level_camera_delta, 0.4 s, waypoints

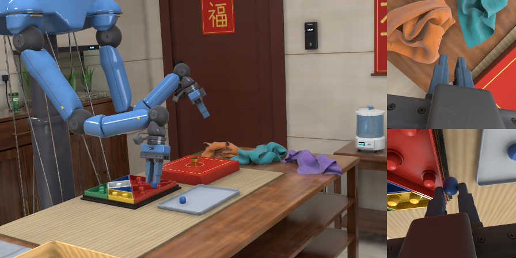R -170 479 1720, -14 96 -25, 86 -1 -50, 22. L 35 350 2312, 44 90 1, -2 2 -100, 13. Base. Camera 1386, -1 18 98, 100 6 0

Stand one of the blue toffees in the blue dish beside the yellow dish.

R414504552500507501478 L500500500 B500500500
